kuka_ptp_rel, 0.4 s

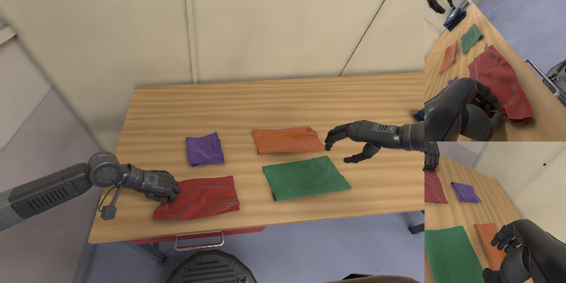R joints 87 105 -93 117 118 -43 -43, 348 -400 972, 14 12 -98, 75 64 18, 41, tips 14 19 124, 21 75 125, 4 75 126, -13 76 122, -28 78 109. L joints 50 55 -74 117 82 -51 -37, 328 120 813, 0 -2 -100, -3 100 -2, 4, tips 17 -43 119, 21 -60 123, 4 -65 123, -12 -65 122, -28 -67 109. Torso joints 303. Base. Head -6 49. Camera 83 -9 1389, 63 -7 -77, -10 -99 0

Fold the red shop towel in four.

R: PTP_REL {A1 -0.01, A2 -0.02, A3 0.04, A4 0.04, A5 -0.08, A6 0.00, A7 0.11}
R: GRIP(41.0)
L: PTP_REL {A1 -0.22, A2 0.68, A3 0.15, A4 -0.12, A5 0.71, A6 0.18, A7 -1.03}
L: GRIP(0.2)
L: SET_thumb({thumb_x -0.2, thumb_y -4.2, thumb_z -0.2})
L: SET_index({index_x -0.9, index_y 3.0, index_z -0.5})
L: SET_middle({middle_x 0.0, middle_y 3.5, middle_z -0.3})
L: SET_ring({ring_x 0.0, ring_y 3.5, ring_z 0.0})
L: SET_little({little_x -0.1, little_y 3.5, little_z 0.0})
